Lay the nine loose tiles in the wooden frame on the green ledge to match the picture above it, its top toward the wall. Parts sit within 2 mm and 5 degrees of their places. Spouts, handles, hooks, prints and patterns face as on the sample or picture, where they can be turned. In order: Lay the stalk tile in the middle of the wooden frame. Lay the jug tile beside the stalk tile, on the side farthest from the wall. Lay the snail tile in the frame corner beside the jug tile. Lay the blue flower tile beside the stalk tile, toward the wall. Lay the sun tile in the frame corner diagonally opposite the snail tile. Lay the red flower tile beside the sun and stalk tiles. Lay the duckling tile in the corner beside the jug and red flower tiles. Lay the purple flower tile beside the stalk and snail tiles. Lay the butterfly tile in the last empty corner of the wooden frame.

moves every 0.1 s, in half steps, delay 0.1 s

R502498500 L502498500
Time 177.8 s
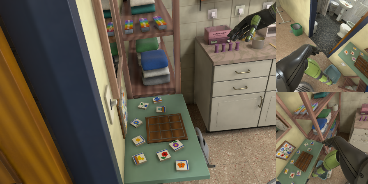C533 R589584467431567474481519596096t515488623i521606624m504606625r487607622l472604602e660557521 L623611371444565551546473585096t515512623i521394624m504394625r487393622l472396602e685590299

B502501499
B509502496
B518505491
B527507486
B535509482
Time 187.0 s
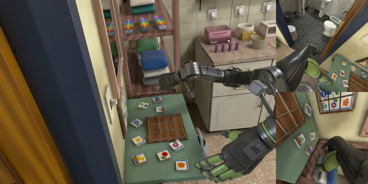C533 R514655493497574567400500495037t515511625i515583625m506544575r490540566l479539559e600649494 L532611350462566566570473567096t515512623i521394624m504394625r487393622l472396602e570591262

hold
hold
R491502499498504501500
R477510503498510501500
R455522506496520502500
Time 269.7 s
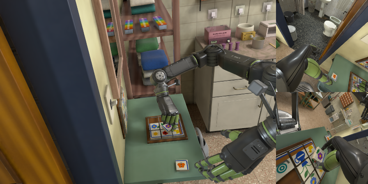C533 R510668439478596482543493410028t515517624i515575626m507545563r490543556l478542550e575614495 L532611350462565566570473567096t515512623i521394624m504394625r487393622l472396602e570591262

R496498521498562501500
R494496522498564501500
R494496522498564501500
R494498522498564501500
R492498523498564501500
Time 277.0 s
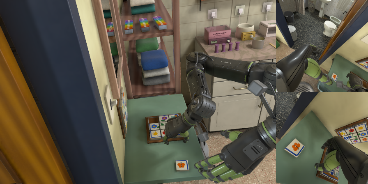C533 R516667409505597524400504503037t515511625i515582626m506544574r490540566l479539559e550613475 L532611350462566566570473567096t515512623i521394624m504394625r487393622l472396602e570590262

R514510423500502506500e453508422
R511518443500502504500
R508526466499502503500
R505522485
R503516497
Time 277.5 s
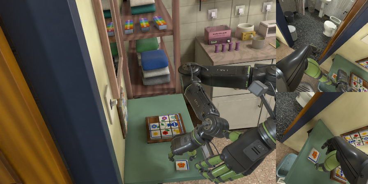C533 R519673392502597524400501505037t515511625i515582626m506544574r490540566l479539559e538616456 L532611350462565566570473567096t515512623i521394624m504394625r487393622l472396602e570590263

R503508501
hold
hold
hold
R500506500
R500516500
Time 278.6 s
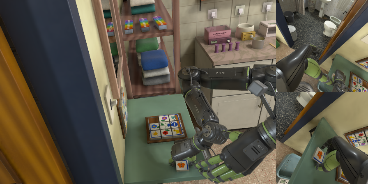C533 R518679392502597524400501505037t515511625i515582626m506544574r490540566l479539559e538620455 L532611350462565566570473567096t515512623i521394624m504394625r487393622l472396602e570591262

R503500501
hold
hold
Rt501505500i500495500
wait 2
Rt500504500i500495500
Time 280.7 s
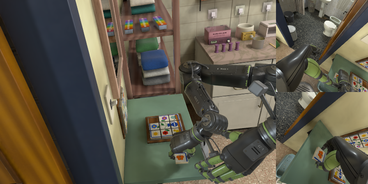C533 R517669395500597524400500499027t515517624i515575625m506544567r491540560l480539554e540614461 L532611350462565566570473567096t515512623i521394624m504394625r487393622l472396602e570590262

R477494581500450496500
R476498588501446497500
R477500590501442497500m500501498r500501499l500501499
R476498588500442496500
R474498584502444495500
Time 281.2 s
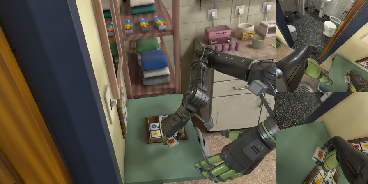C533 R510668417491597524412503453027t515517624i515575625m506544564r490541557l479540552e565612489 L532611350462565566570473567096t515512623i521394624m504394625r487393622l472396602e570590262

R475498582503444497500t500511499r500502499l500501500
R476498579502446499500
R475496580502446499500
R477496581504446498500
R477496581504444500500
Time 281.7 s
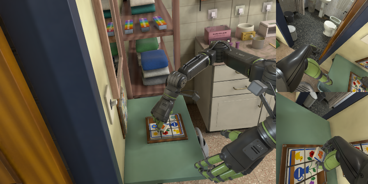C533 R502667441482597519446506416028t515517624i515575625m506545562r490543556l478541551e582612498 L532611350462565566570473567096t515512623i521394624m504394625r487393622l472396602e570590262

R475498582504444500500
R476500577504448500500e475498493
R479506569503452501500e469498489
R486510549503464501500e471502488
R493516529503478501500e476504490
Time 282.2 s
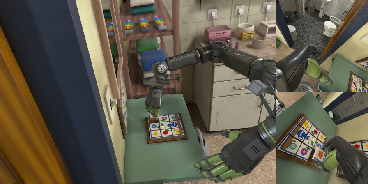C533 R494668463473596511491509401028t515517625i515575625m506545562r490543556l478542551e579612497 L532611350462565566570473567096t515512623i521394624m504394625r487393622l472396602e570590262

R497514514502488499500
R502510504502496499500
R502506499
hold
hold
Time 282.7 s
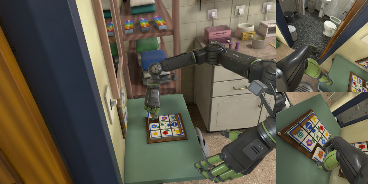C533 R493672468472596510502511401028t515517625i515575625m506545562r490543556l478542551e576613496 L532611350462565566570473567096t515512623i521394624m504394625r487393622l472396602e570590262

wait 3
R503496497
hold
hold
R503502497
R504510494501500502500
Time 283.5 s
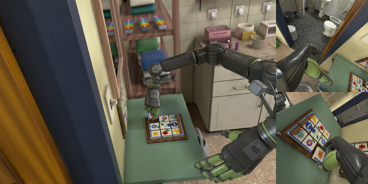C533 R493672467472596510502511401028t515517625i515575625m506545562r490543556l478542551e576613496 L532611350462565566570473567096t515512623i521394624m504394625r487393622l472396602e570590262

R504512494
R503512497
R502508499
R502506499
hold
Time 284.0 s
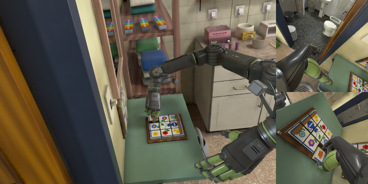C533 R493676467472595510502511401028t515517625i515575625m506545562r490543556l478542551e576614496 L532611350462565566570473567096t515512623i521394624m504394625r487393622l472396602e570590262

hold
hold
Rt500506499i501495499
Rt500501500i500500501
Rt500498500i500502500
Rt500496500i500504500
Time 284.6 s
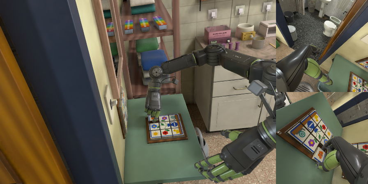C533 R493676467472595510502511401029t514516625i515575625m506545562r490543556l478542551e576614496 L532611350462565566570473567096t515512623i521394624m504394625r487393622l472396602e570590262

R501502497i500505500
Rt500498500
Ri500505500
Ri500506500
Ri500507500
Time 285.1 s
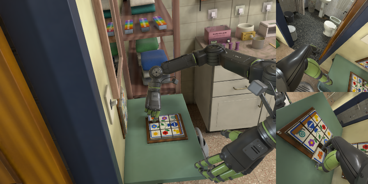C533 R493676467472595510502511401033t514512625i515576625m506545562r490543556l478542551e576614496 L532611350462565566570473567096t515512623i521394624m504394625r487393622l472396602e570590262

hold
R504498498491498499500i499507501
R503494501473498498500i500506501
R502490506462500498500
R502488504463500500500
R502490499472500501500i500498500m500500501
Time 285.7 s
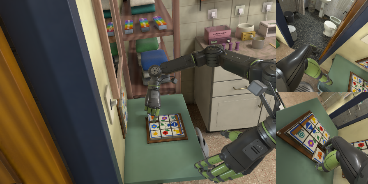C533 R493676467473596493502494400037t514512625i515583626m506545562r490543556l478542551e575616495 L532611350462565566570473567096t515512623i521394624m504394625r487393622l472396602e570590262

R502494490487500501500i500497500m500499505r500499502l501498503
R503498486t500501500m500498507r500498506l500498505
R502498484m500499507r500498506
R502500484m500500506r500499503
R503500486r500500502l501500502
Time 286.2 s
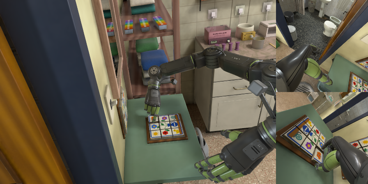C533 R493675465472594481503481402035t514512625i515581626m506543569r490541561l478539555e575618495 L532611350462565566570473567096t515512623i521394624m504394625r487393622l472396602e570590262

R502498490r500500502
Rt501501500m500500501
Rr500500502l500500502
hold
Rr500499501
Rt501498500i501503500r500499501
R503480497t501489500i500511500m500500501r500499501
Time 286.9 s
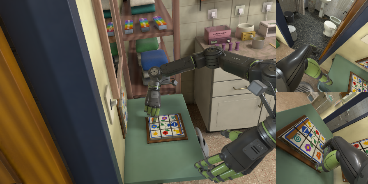C533 R493675463472594482503481402035t515512625i515581626m506543573r490541565l479539559e575618495 L532611350462566566570473567096t515512623i521394624m504394625r487393622l472396602e570590262

R503454497t501487499l500500501
R502422499t500491500
R504396500t499497500r500500501e509472507
R518394501503504501500t499501500e524472512
R535414505503508503500e544482517
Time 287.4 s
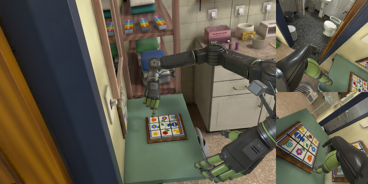C533 R493659463472594481503481402052t515500625i515591626m506543574r490540566l478539560e577614496 L532611350462565566570473567096t515512623i521394624m504394625r487393622l472396602e570590262

R555444508507514506500
R576472510509518507500
R588490513509520507500
R592496514510520509500
R593498511510520509500e614512505
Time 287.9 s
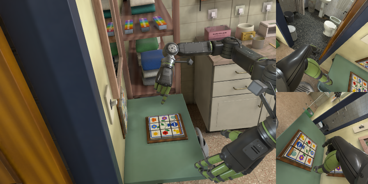C533 R510646466465593492490488401051t515502624i515592626m506543574r490540566l478539560e599612503 L532611350462565566570473567096t515512623i521394624m504394625r487393622l472396602e570590262

R593498511511520506500e615516496
R587498512511520506500e608518488
R577500509510518504500e597510484
R559506506508512503500
R541508505505508502500
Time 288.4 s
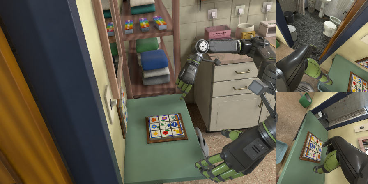C533 R534646471459591510471497404051t515502624i515592626m506543574r490540566l478539560e630615502 L533611350462565566570473567096t515512623i521394624m504394625r487393622l472396602e570590262

R520506502
R506504500
R499502498
R499500498
hold
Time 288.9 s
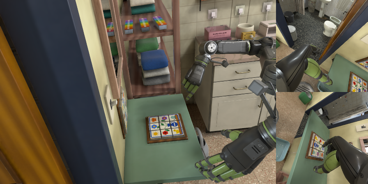C533 R539648472458590513468499405051t515502624i515592626m506543574r490540566l478539560e637616499 L533611350462565566570473567096t515512623i521394624m504394625r487393622l472396602e570591262

hold
hold
hold
hold
hold
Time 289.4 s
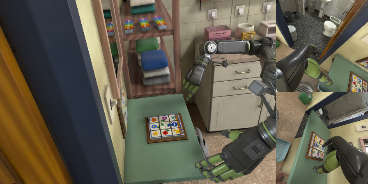C533 R539648472458590513468499405051t515502624i515592626m506543574r490540566l478539560e637616500 L533611350462565566570473567096t515512623i521394624m504394625r487393622l472396602e570591262

hold
hold
hold
hold
hold
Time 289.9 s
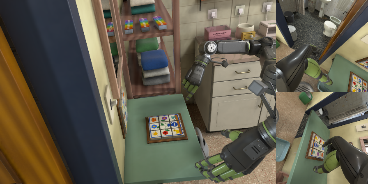C533 R539648472458590513468499405051t515502624i515592626m506543574r490540566l478539560e637616500 L532611350462565566570473567096t515512623i521394624m504394625r487393622l472396602e570591262

done
